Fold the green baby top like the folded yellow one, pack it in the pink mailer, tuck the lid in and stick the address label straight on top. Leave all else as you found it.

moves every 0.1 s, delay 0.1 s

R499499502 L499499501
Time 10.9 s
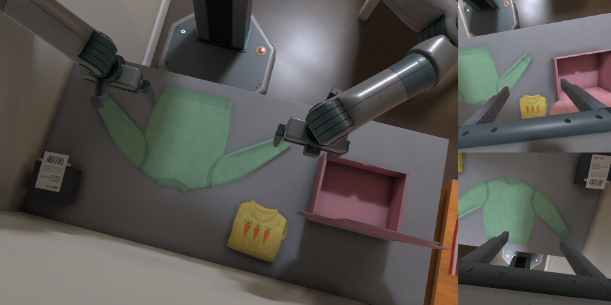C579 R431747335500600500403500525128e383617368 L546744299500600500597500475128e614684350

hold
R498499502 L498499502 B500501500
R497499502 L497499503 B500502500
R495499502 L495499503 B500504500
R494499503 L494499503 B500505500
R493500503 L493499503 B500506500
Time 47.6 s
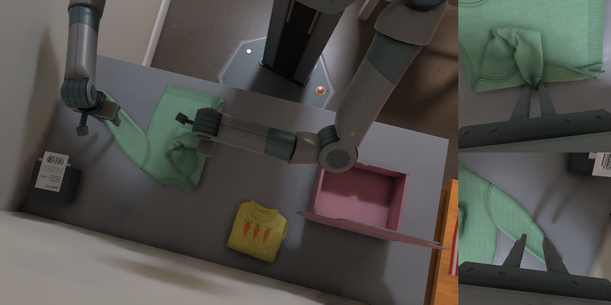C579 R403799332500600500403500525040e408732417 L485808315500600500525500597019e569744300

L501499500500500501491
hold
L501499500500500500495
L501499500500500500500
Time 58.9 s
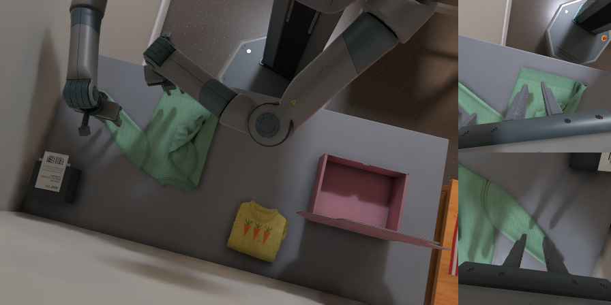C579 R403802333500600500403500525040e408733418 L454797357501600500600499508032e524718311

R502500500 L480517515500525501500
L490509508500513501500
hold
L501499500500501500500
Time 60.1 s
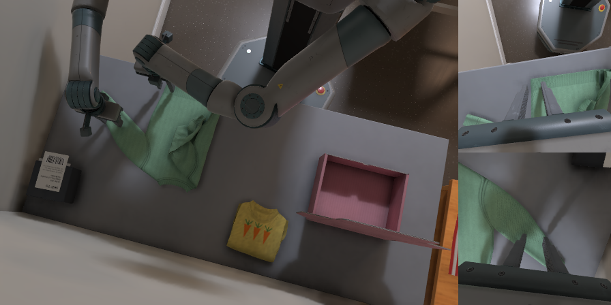C579 R403805333500600500403500525040e409734418 L446805363500600500597500475032e517719320

R501510501 L502512500
R502507500 L502508500
R503503500500500500495 L502503500500500501497
R504501500 L503501499
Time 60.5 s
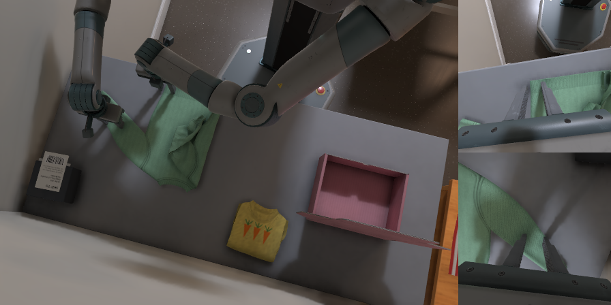C579 R403809333500600500403500525040e410735417 L446809363500600500597500475032e518720322

R505501500500500500495 L504501499500500501494
L504501499500500500500
R505501500500500500495 L503501499500500500497
R505501500 L504501499
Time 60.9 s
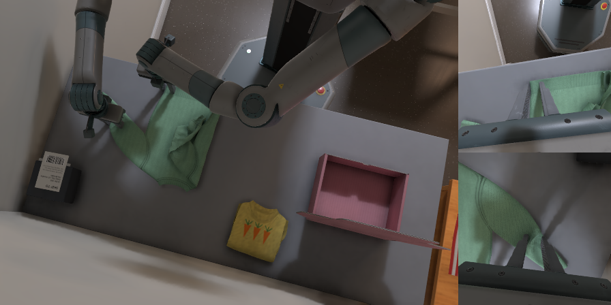C579 R404809332500600500403500525032e410736417 L447809362500600500597500474025e518720321

R505501499500500500496 L504501499500500500497
R505501499
R505501499500500500495 L504501499500500500496
R505501500 L504501499
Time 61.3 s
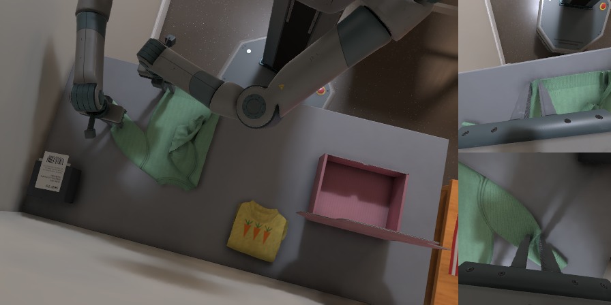C579 R405809332500600500403500525023e411736417 L447809362500600500597500474018e519721320

R505501500500500500496 L504501499500500500497
R505501500 L504501498
R505501500500500500496 L504501498500500500497
R505501500 L504501498
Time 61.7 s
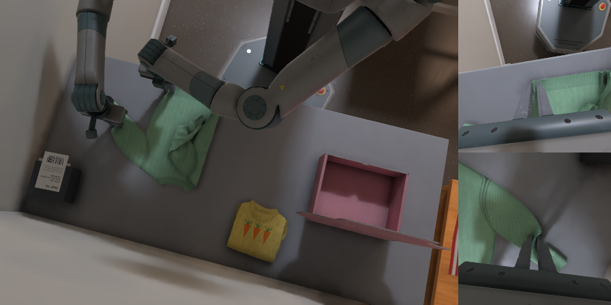C579 R406809332500600500403500525014e411736417 L448809362500600500597500474011e519721320

R505501500500500500497 L504501499500499501497
R505501499 L504501499
R505501499500500500503 L504501499500500500503
R505501500
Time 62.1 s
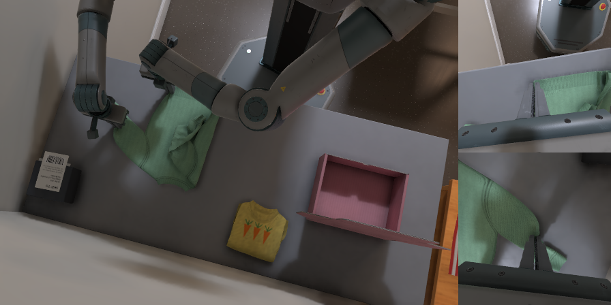C579 R407809332500600500403500526004e411736417 L449809362500600500597500475004e520721319

hold
hold
R502501501501500500495
hold
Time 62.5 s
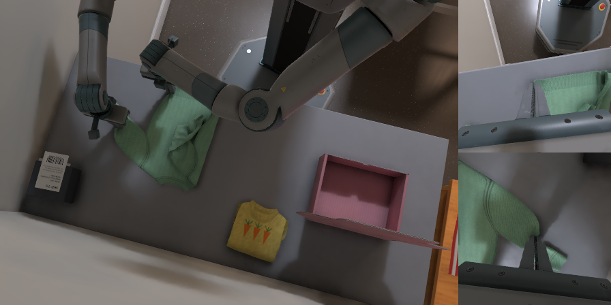C579 R408809331500600499403500526005e411737417 L449809362500600500597500474004e520721319

hold
hold
hold
hold
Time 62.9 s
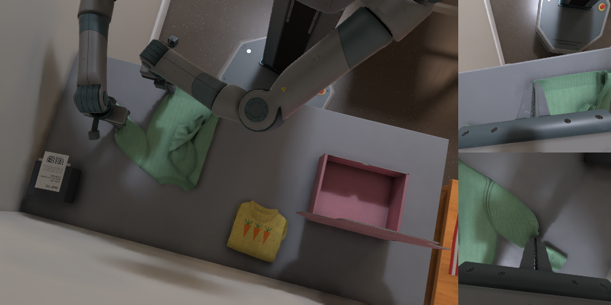C579 R408809331500600500403500526003e411737416 L449809362500600500597500474004e520721319

hold
R502501501500500500500
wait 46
R502492500
R504483500
R506475499
R508472499501500500500 L502501499500500501500
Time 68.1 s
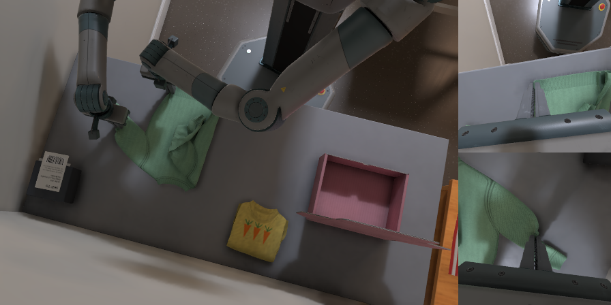C579 R408807331500600500403500526003e411736416 L449809362500600500597500474004e520721319

R511473498502500499500 L503500499500500505500
R514474497503500499500 L504499499501500509500
R517475496503500499500 L505499499501500512500
R520476495503500499500 L505498499501500513500
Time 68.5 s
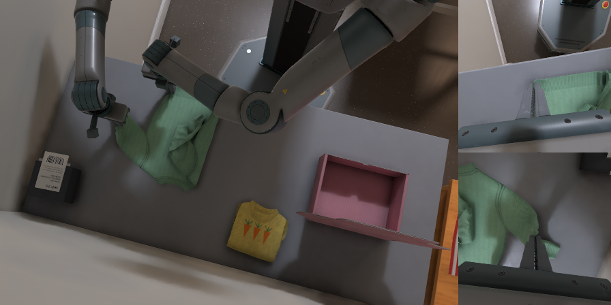C579 R411799331501600501403500526003e410734415 L449809362496600501597504474004e522721316

R522477495504500499500 L505498499502500513500
R524479495504500499500e499492481 L505498499502500514500
R526481494504500499500e496487479 L504498499502500514500
R528483493503500499500e494483479 L504498499502500514500
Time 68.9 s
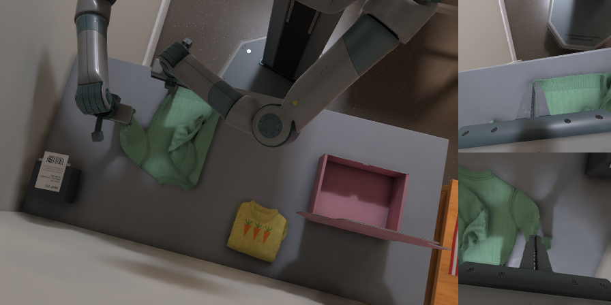C579 R417791329502600505403500526003e410733410 L451808361481598502595519474004e529723309

R531484492503500499500e496483478 L504498500502501513500
R532486492504500499500e497483477 L505497500501501513500
R533488492504500499500e499484475 L505497500501501514500
R534491492504500499500e500485475 L504497500501501514500
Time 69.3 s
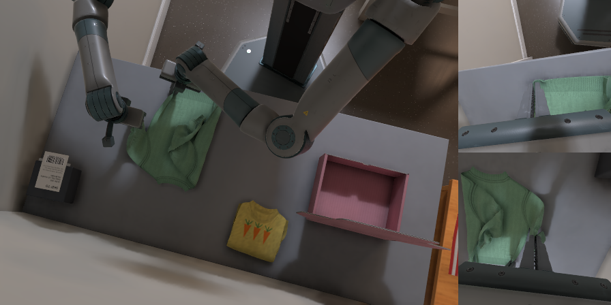C579 R427786326502600509403500526003e408727403 L452807361466594504591534474004e538727304

R534492492e501486476 L504497499502501514500
R535494492502500499500e502487476 L504497500502501514500
R535497492e503488477 L504497500502501514500
R534499492e507494479 L504497500502501514500
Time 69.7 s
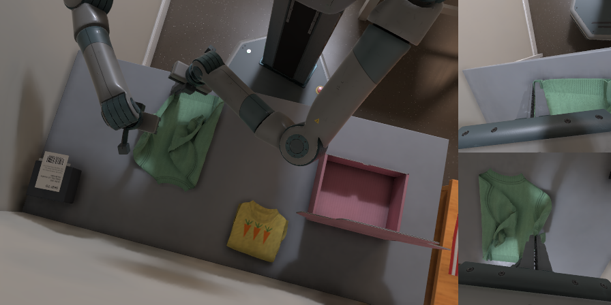C579 R438783323503599513403500526003e408722395 L453807361452587506584548474004e547732301

R534502492e511501480 L504497500502501514500
R533504492 L504497500501501513500e532520500
R533506492 L503498500501501511500e531523504
R532508493 L502498500501501508500e527523508
